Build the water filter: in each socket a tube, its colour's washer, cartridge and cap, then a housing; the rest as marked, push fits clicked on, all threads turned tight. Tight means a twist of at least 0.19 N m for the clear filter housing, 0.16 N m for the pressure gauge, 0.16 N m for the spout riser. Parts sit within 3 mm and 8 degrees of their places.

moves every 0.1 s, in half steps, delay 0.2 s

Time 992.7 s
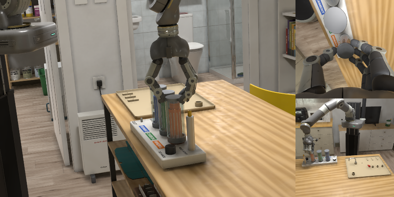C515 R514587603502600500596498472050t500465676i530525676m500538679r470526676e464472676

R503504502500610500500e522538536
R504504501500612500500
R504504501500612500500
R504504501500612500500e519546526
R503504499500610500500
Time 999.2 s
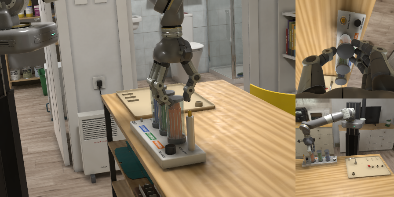C515 R515589603499600499406499467057t500463676i530529677m500542679r470529676e474498690

Ri500510501m500499500r500510501
Rm500496500r500505501
R500496500500490500500m500497500
R498492499500474500500
R498488499500452500500i500501500r500501500e496480499
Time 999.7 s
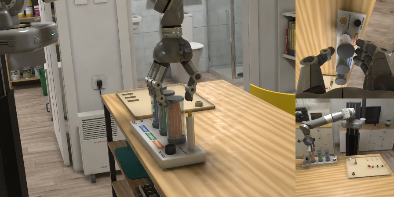C515 R515588603499600499407499464064t500456676i530541678m500543678r470541678e474498690

R499486502500430500500e495472497
R499490502500412500500e493464493
R498494499500400500500
R497498498500394500500
R500500500500392500500
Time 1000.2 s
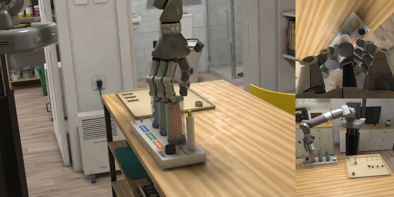C515 R515586603500600499453499412063t500456676i530541678m500543678r470542678e472489688

R500500500500392500500e486464481
R500498500500392500500
R498498499500392500500
R498498499500392500500
R498500499500392500500e483470472
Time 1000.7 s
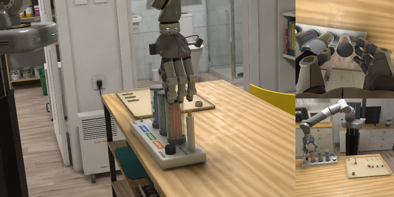C515 R515586603501600499553499415063t500456676i530542678m500543678r470542678e468477682

R500500500500392500500
R500500500500392500500
R498498499500394500500
R498502499500400500500e483484472
R500508500500408500500t500501500m500499500r500499500
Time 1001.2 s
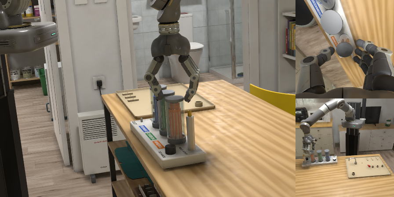C515 R514586603502600501600498502063t500456676i530542678m500543678r470542678e462469672

R502512501500426500500t500509500i500491500m500491500r500491500
R501512498500446500500t500512500i500488500m500488500r500488500
R500510500500470500500t500512500i500488500m500488500r500488500
R502504501500490500500t500498500i500489500m500500499r500488500
R502504501500508500500t500504499i500501500m500496499r500501500
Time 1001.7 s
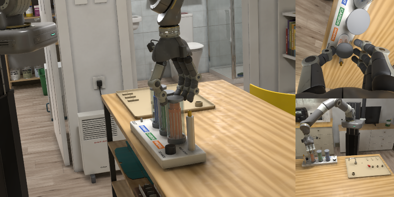C515 R514588602501600501580498560051t500462676i530531678m500536679r470532678e459468667

R500506500500524500500t500512497i500500499m500493498r500500499
R499502502500546500500t500520495i500498498m500489498r500498498
R499502502500568500500i500495498r500495498e517514525
R501502503500586500500t500519495i500495499m500485497r500494499
R502502504500598500500i500496499m500483497
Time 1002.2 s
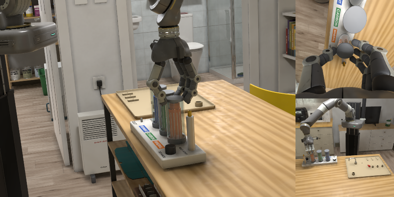C515 R514588602501600501595499532050t500465675i530526676m500538678r470526676e461469669

R502502504500602500500m500482497
R502502504500604500500e522528539
R505502503500604500500i500498500
R505502503500604500500
R503502502500604500500
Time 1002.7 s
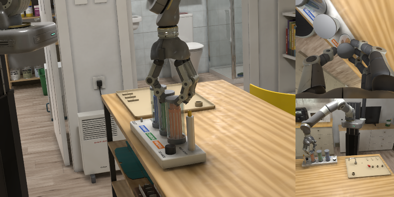C515 R514588603501600499581498442050t500465675i530524676m500538678r470524676e466475679

R504502501500604500500e519540529
R504502501500604500500
R504502501500604500500
R503502499501604498500e517544518
R503502499501604498500
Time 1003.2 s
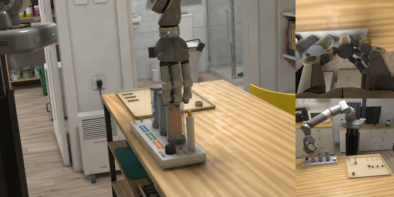C515 R515588603500600498498498400050t500465675i530524676m500538679r470524677e471484686

R501502498500600500500
R501502498500592500500
R501502498500578500500m500480496r500496499e508534505
R498500499501564498500
R497500501501550498500
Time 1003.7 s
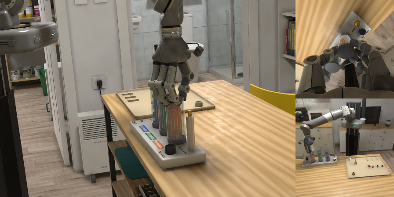C515 R515589603499600498424498436050t500466675i530522676m500539679r470526677e473494690

R498500499500540500500
R497500501502532501500e503522502
R497500501502526501500t500516496i500502501m500479495r500495498
R499500502500518500500
hold
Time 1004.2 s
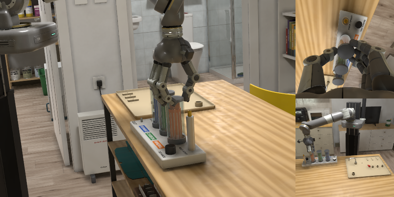C515 R515589603498600499407498463050t500466675i530523676m500539679r470525677e474499690

Ri500499500r500497499
hold
Rt500515496m500481495
R497502501t500507499i500500499m500491499r500499500
Rt500499500i500501500m500500501r500501500
Rt500499500i500502500m500502500r500502500
Rt500498500i500503501m500503500r500503500
Rt500497500i500505501m500504500r500504500
Rt500491500i500516501m500508499r500513501
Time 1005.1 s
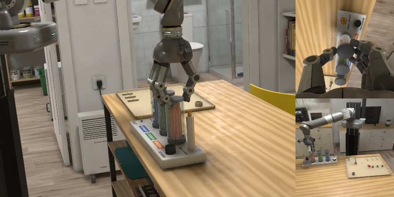C515 R515589603499600499406498466053t500464676i530524676m500541679r470526676e474499691

Rt500490500i500518501m500504499r500513501
R500498500t500494500i500512501m500499499r500511501
Rt500498500m500496499
hold
Rm500498500
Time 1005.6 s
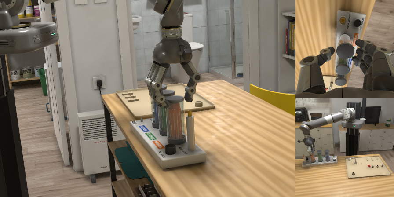C515 R515589603499600499406498467067t500455676i530541678m500545678r470540678e474499691

Rr500501500
hold
hold
R498500499
hold
R500500500
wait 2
R500488500
R500470500
